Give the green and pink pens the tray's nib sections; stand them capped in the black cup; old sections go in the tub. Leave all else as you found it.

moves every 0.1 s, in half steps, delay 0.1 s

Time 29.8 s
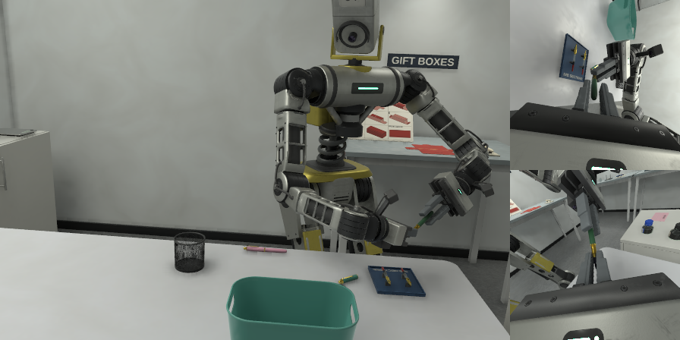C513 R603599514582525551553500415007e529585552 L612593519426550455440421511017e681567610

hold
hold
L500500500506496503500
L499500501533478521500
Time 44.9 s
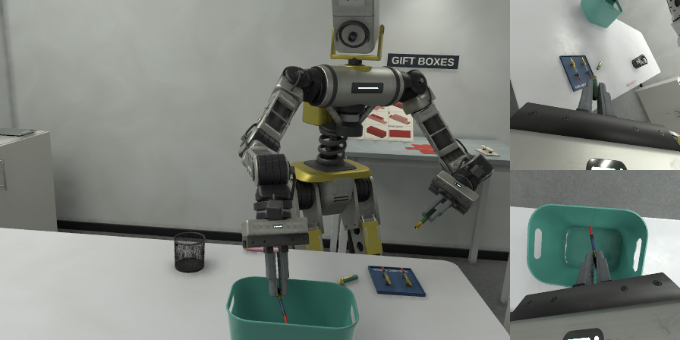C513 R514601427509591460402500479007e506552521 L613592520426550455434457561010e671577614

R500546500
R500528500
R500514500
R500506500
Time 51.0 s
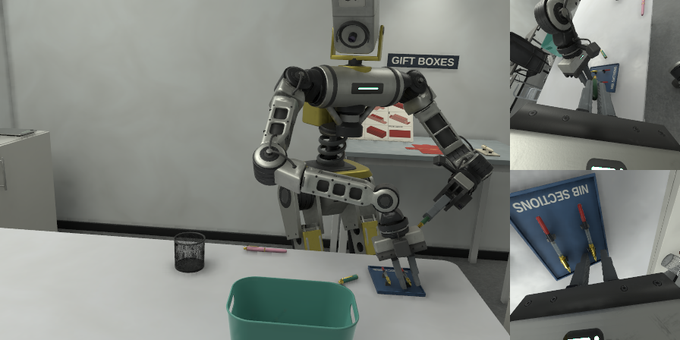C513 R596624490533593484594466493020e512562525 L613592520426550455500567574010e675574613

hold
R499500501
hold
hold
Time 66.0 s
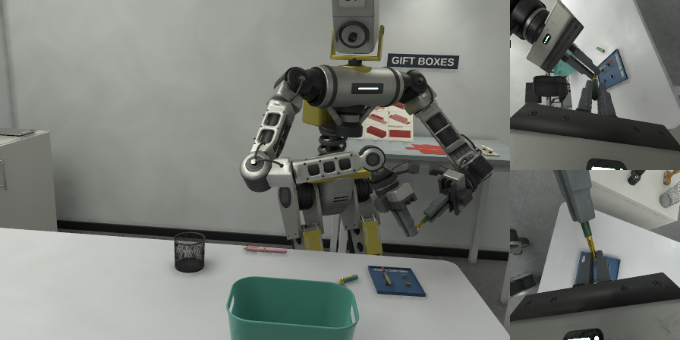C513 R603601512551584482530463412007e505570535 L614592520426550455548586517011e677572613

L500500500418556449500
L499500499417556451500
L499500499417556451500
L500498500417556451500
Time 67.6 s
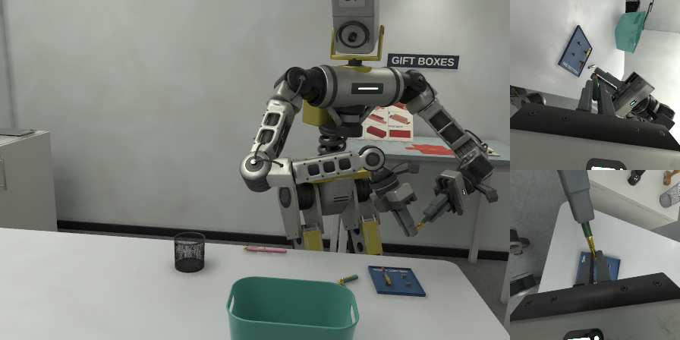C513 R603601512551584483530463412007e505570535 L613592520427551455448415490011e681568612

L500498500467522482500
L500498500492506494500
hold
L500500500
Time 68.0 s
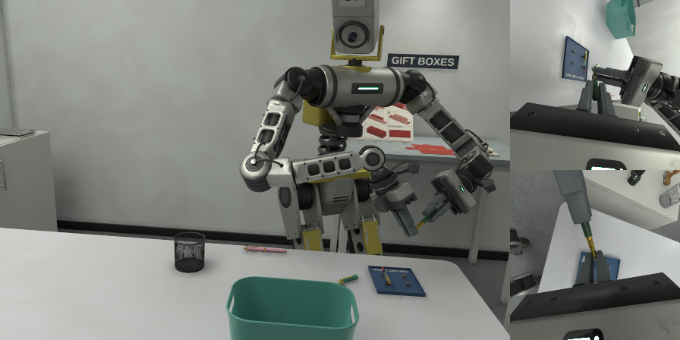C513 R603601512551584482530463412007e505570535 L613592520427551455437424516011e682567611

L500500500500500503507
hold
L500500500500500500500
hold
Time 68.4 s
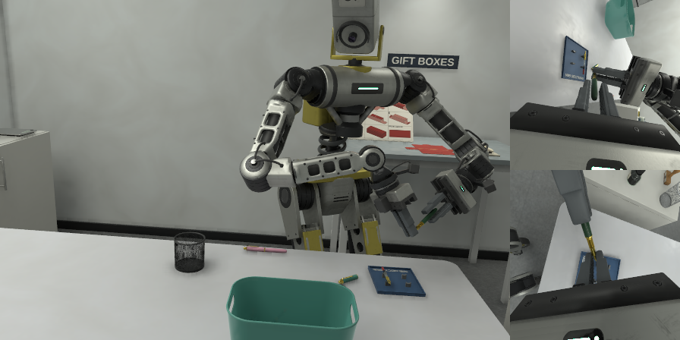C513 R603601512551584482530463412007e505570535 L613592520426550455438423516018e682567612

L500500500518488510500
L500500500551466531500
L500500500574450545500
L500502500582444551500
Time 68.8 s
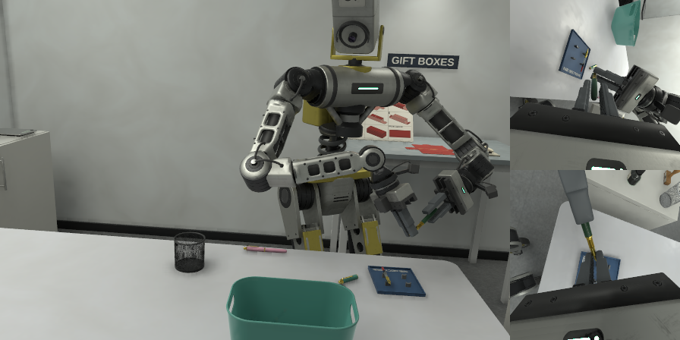C513 R603601512551584482530463412007e505570535 L613592520426550455449415487018e681567611

L500500500582444551500
L500500500582444551500
L500500500582444551500e493508504
L499500501583444552500
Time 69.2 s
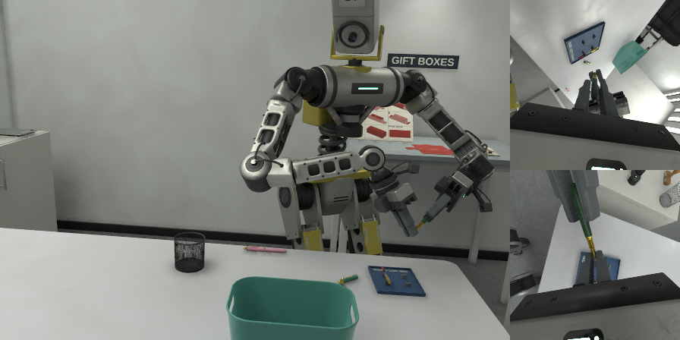C513 R603601512551584482530463412007e505570535 L614592520426550455506438422018e680569612

L499500501583444552500
L500500500583444549500
L500500500583444549500
L500500500582442551500
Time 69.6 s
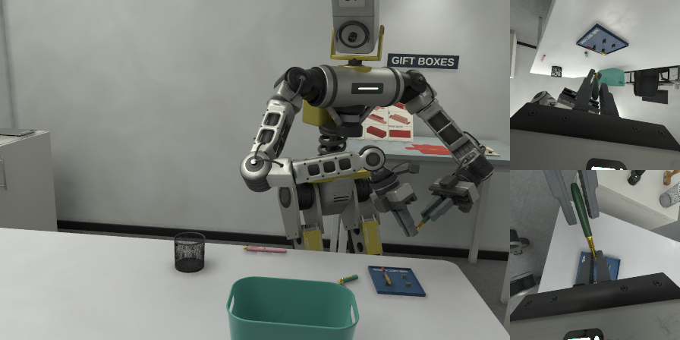C513 R603601512551584482530463412007e505570535 L613592520426550455549495413018e680569612

L500500500582442551500
L500500500582444551500
L500500500582444551500
L500500500582444551500
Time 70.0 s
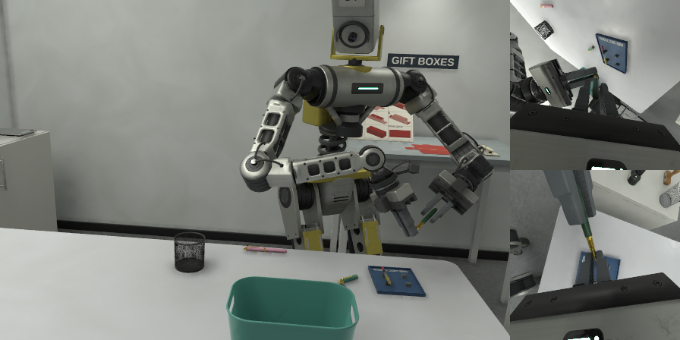C513 R603601512551584482530463412007e505570535 L613592520426550455567560457018e679570612

L500500500582444551500
L500500500582444551500e490510501
L500500500583444552500
L500500500583444552500
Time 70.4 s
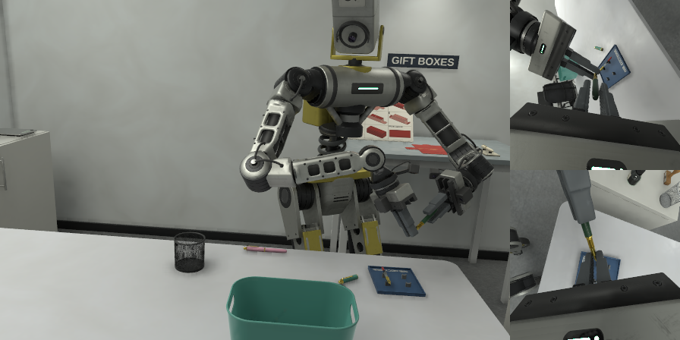C513 R603601512551584482530463412007e505570535 L613592520426550455536586537018e677572613

L501500499565456540500
L500500500533478518500
hold
hold
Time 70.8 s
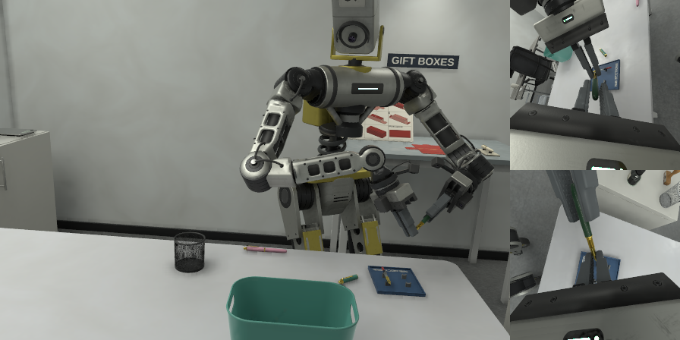C513 R603601512551584482530463412007e505570535 L613592520426550455510575566018e676573613

hold
L500500500500500500497
hold
hold
L500500500500500500497
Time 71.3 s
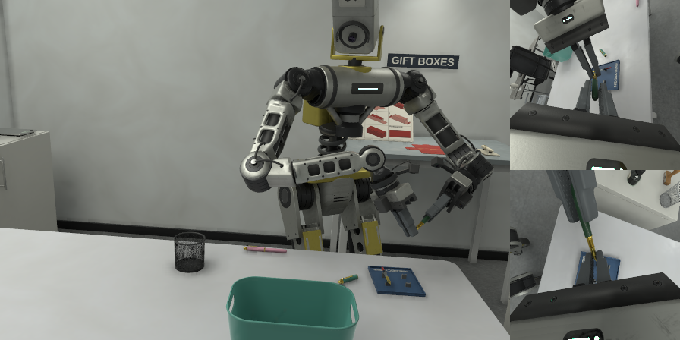C513 R603601512551584482530463412007e505570535 L613592520426550455510574566015e676573613

hold
L500500500500500500497
hold
hold
L500500500480514489500
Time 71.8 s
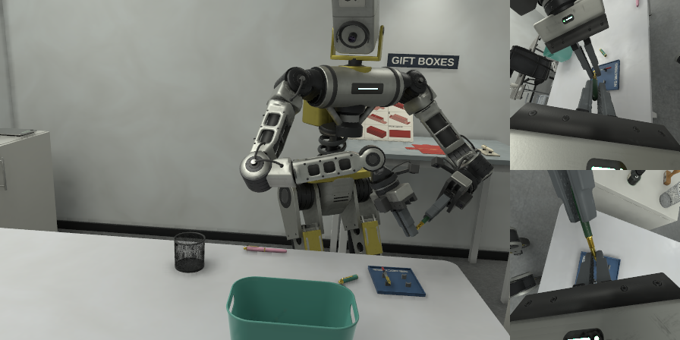C513 R603601512551584482530463412007e505570535 L613592520426550455510575566010e676573613

L500500500449536469500
L500500500426550455500
L500500500418554449500
L500498500418556449500
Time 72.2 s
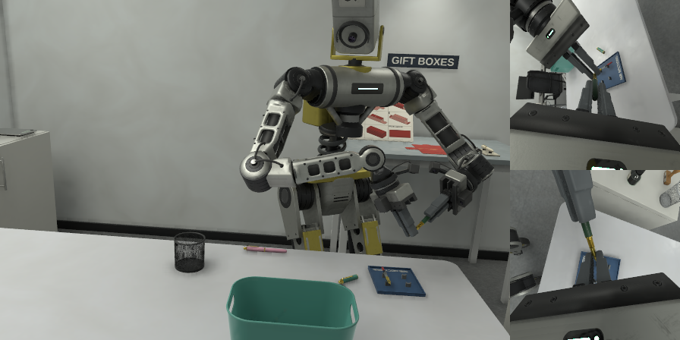C513 R603601512551584482530463412007e505570535 L613592520426550455538586534010e677572613

L500498500418556449500
L500498500417556451500
L500500500417558451500
L499498499417558451500
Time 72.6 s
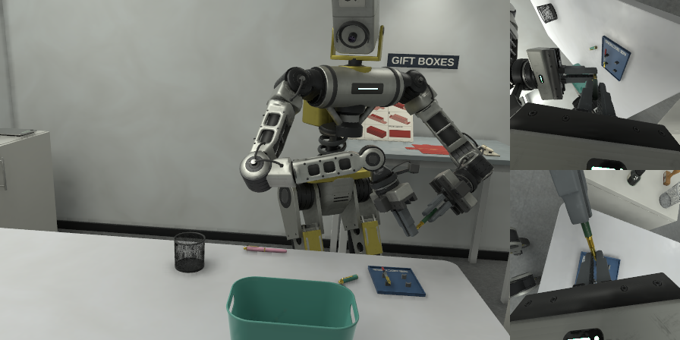C513 R603601512551584482530463412007e505570535 L614592520426550455568558455010e679570612

L499498499417556451500
L500498500417556451500
L500498500418556449500
R500502500 L500500500418556449500
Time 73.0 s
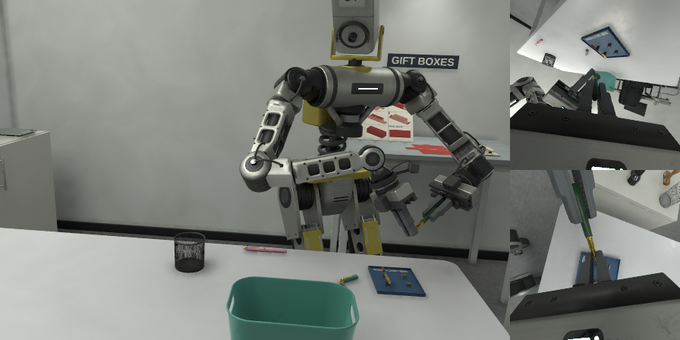C513 R603601512551584482530463412007e505570535 L614592520427551455548492413010e680569612

L500500500417558451500
L500498500417558451500
L499498501418556449500
L499500501418556449500
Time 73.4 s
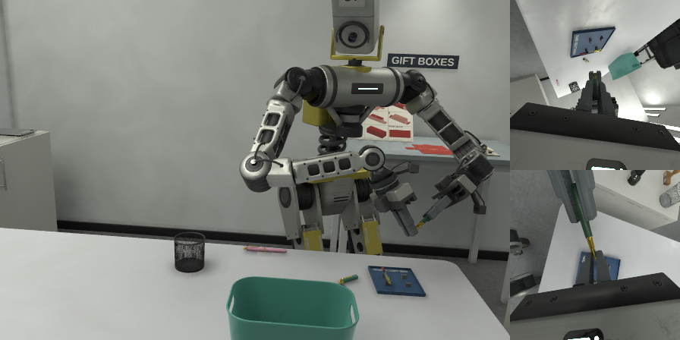C513 R603601512551584482530463412007e505570535 L614592520426550455504437423010e681568612

L500500500418558449500
L500500500418558449500
L500500500417556451500
L501498501436544462500
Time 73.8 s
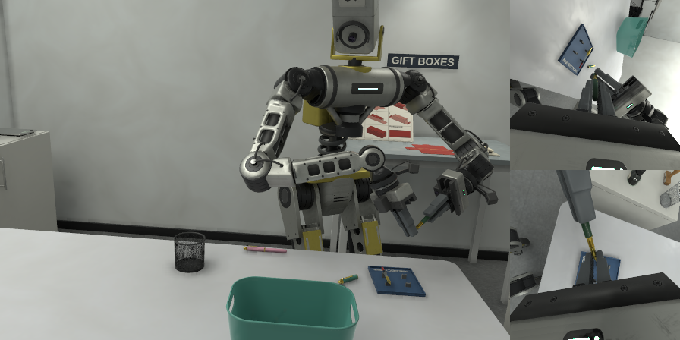C513 R602601512551584482530463412007e505570535 L613592520427551455448415490010e682567611

L501498501469522480500
L500500500
L500500500
hold
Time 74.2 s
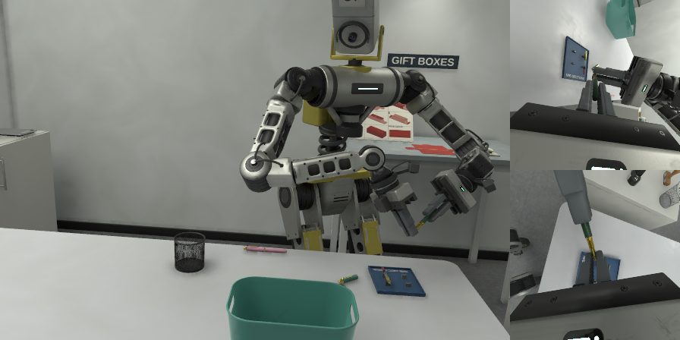C513 R603601512551584482530463412007e505570535 L613592520427551455437424516010e682567611

L500500500500500500508
hold
hold
hold
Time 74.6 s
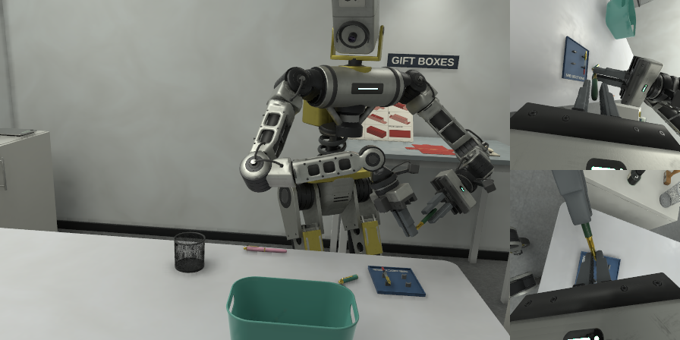C513 R602601512551584482530463412007e505570535 L613592520427551455437424516018e682567611

L501500501518488513500
L501500501550466532500
L500500500574450545500
L499500499582444551500
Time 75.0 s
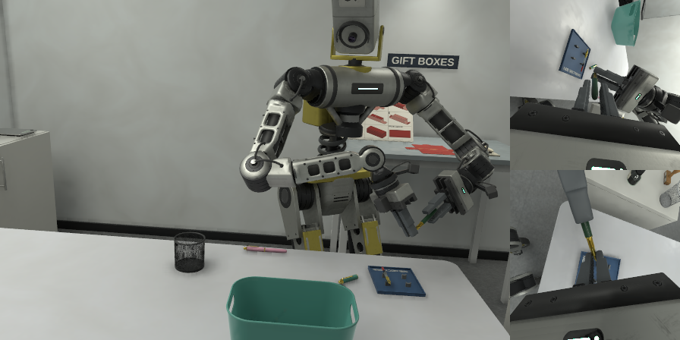C513 R602601512551584482530463412007e505570535 L614592520426550455450415487018e682567612

L499500499582444551500e492508503
L500500500582444551500
L500500500582444551500
L500500500582444551500
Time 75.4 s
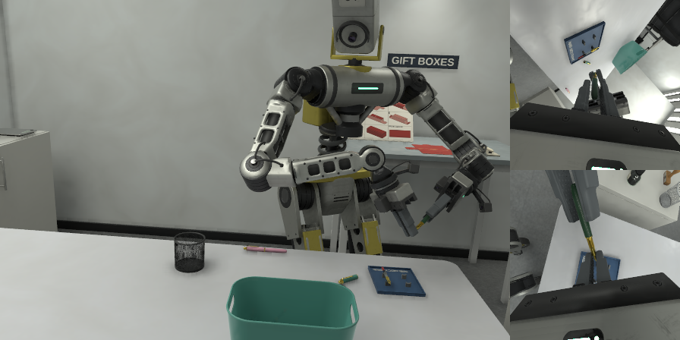C513 R603601512551584482530463412007e505569535 L613592520426550455499432426018e680569612

L500500500583444552500
L500500500583444552500
L500500500583444549500
L500500500583444549500
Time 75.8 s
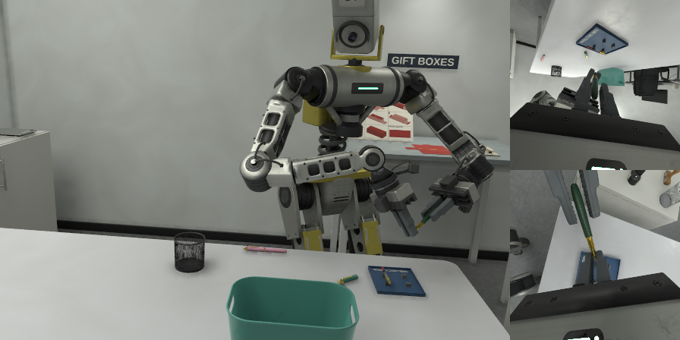C513 R603601512551584482530463412007e505569535 L614592520426550455554504416018e680569612

L500500500582444551500
L500500500582444551500
L500500500582444551500e492510503
L500500500582444551500
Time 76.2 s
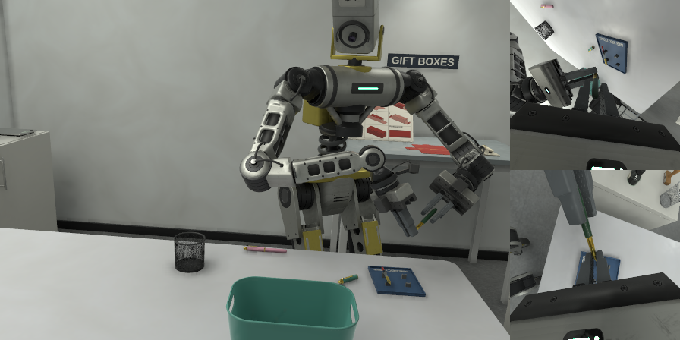C513 R603601512551584482530463412007e505570535 L614592520426550455566566465018e678571612

L499500501582444551500
L500498500583444549500
L500500500585444551500
L500500500582444551500
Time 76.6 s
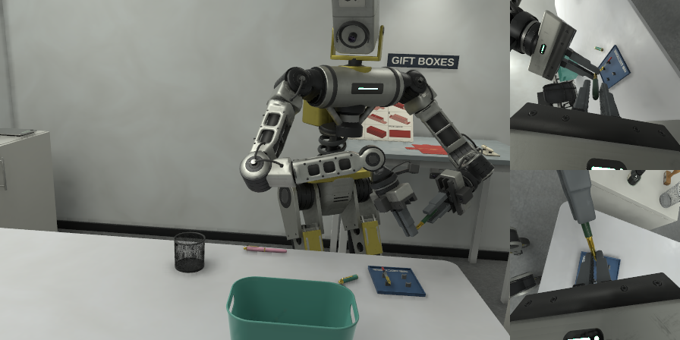C513 R603601512551584482530463412007e505570535 L613592520426550455542586528018e678572613

L500502500565456540500
L500500500531478520500
L500500500508494506500
L500500500
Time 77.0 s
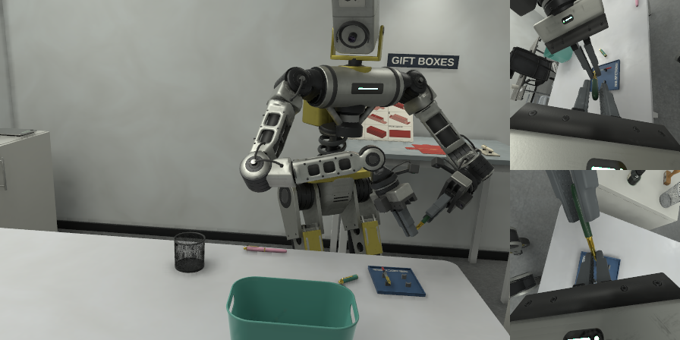C513 R603601512551584482530463412007e505570535 L613592520426550455510575565018e677573613

hold
L500500500499500499497
hold
L500500500500500500497
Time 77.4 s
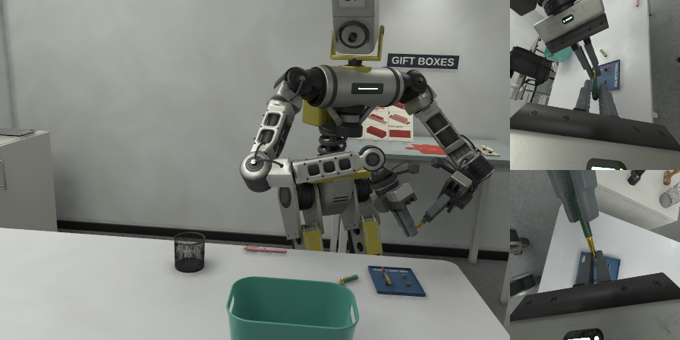C513 R603601512551584482530463412007e505570535 L613592520426550455511575565015e677573613

hold
L500500500500500500497
hold
hold
hold
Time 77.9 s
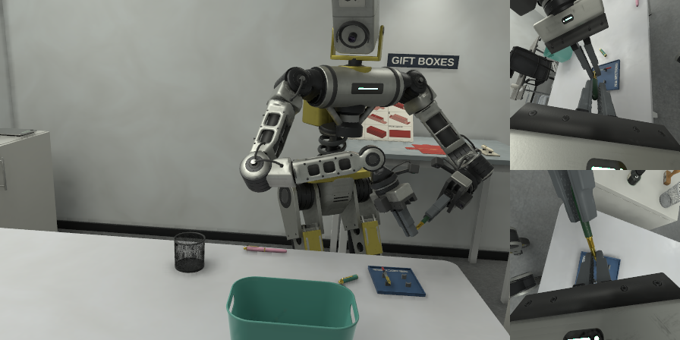C513 R603601512551584482530463412007e505570535 L613592520426550455511575565011e677573613

L500500500483512489500
L500500500449534469500
L500500500426550455500
L500500500418556449500
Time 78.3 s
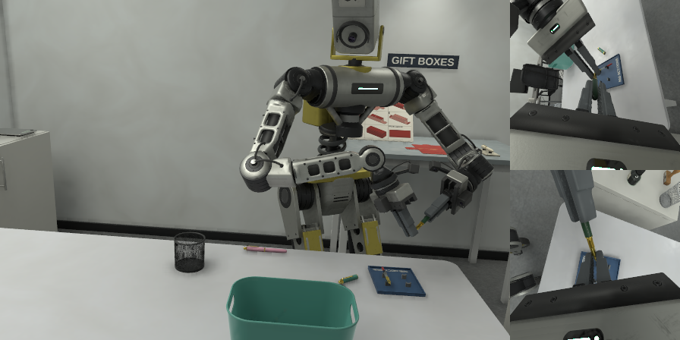C513 R603601512551584482530463412007e505570535 L613592520426550455537586534011e677572613

L500498500418556449500
L500498500418556449500
L500498500417556451500
L500500500417556451500
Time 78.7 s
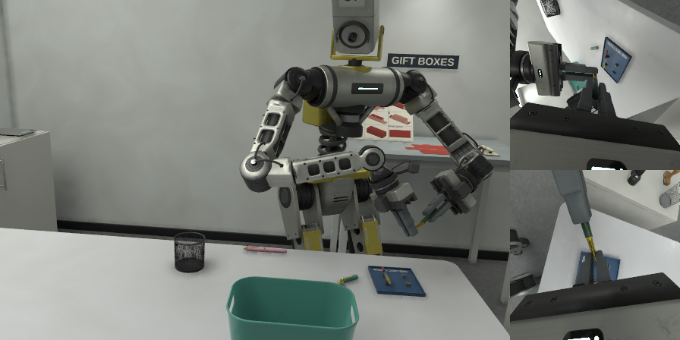C513 R603601512551584482530463412007e505570535 L613592520427551455566570471011e679571612

L500500500418556449500
L500500500418558449500
L500500500417558451500
L500500500417556451500
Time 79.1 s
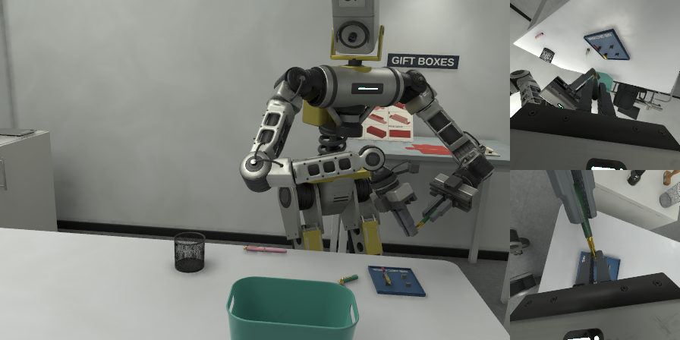C513 R603601512551584482530463412007e505570535 L613592520426550455552501415011e680569612

L500500500418556449500
L500498500417556448500
L500498500418556449500
L500500500418558449500
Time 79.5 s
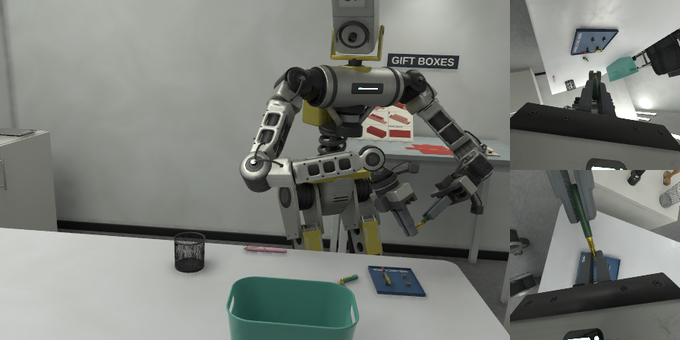C513 R603601512551584482530463412007e505570535 L614592520427551455504437423011e681568612

L500500500418558449500
L500500500418556449500
L501500501417556451500
L500498500417556451500
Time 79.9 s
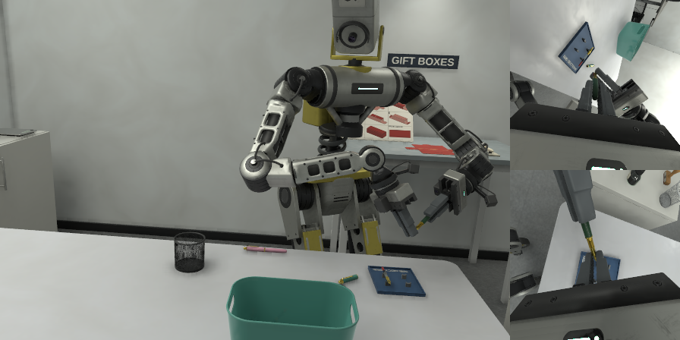C513 R603601512551584482530463412007e505570535 L613592520427551455458414471011e681568611

L500500500435544460500
L500498500467522479500
hold
L500500500
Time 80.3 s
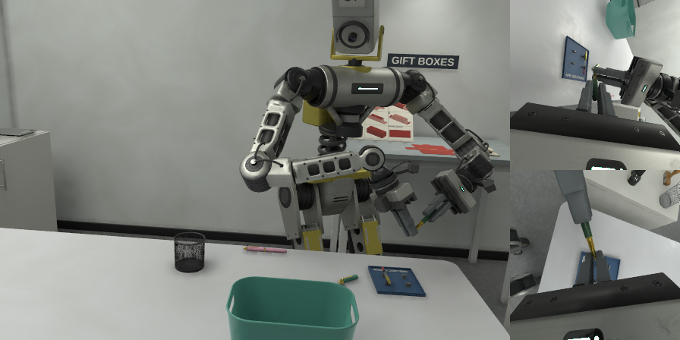C513 R603601512551584482530463412007e505570535 L614592520427551455437424516011e682567611

hold
L500500500500500500495
L500500500500500500495
L500500500499500501495
hold
L500500500500500500500
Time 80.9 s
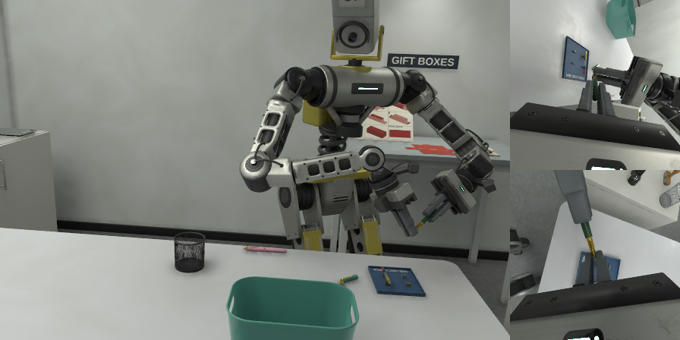C513 R603601512551584482530463412007e505570535 L614592520427551455437424516010e682567611

R500500500500502500500
hold
hold
hold
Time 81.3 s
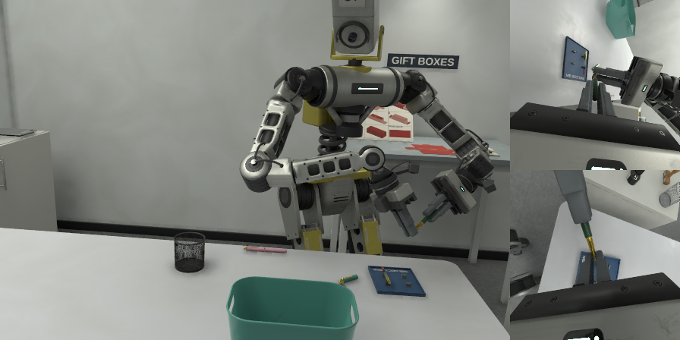C513 R602601512551584482530463412007e505570535 L614592520427551455437424516010e682567611

R500500500500500500525
hold
hold
hold
R494504497
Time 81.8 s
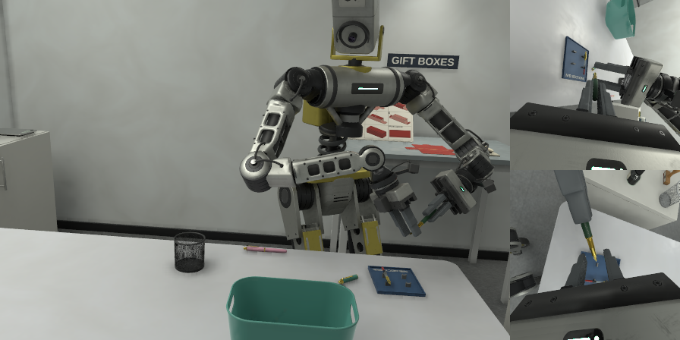C513 R602601512551584482530463412032e505570535 L613592520427551455437424516010e682567611

R484510490
R473520482
R462526476500502500500
R455526472506512500500
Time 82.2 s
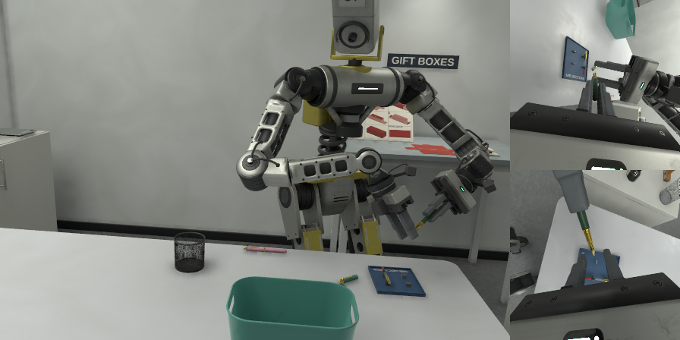C513 R599603510551584482530463412032e502569536 L614592520427551455437424516010e682567611

R455520469514528500500
R458514472520542500500 L500500500503498503500
R460508472524554501500 L500500500507496504500
R459506473527560501500 L500500500508494506500
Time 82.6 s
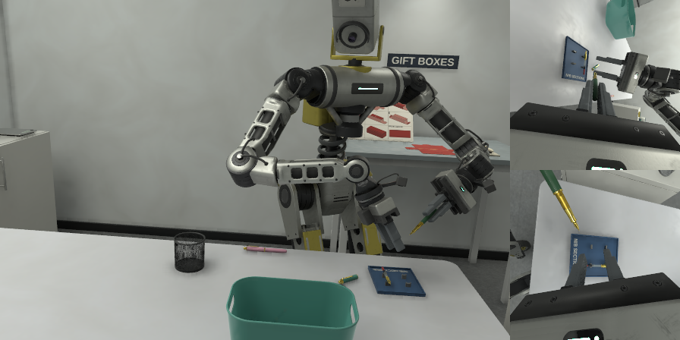C513 R590608504547586480513471405032e496567538 L614592520426550455438423515010e682567611

R460504477528560500500
R459506482527560501500
R460506483527560501500
R462506487525560500500
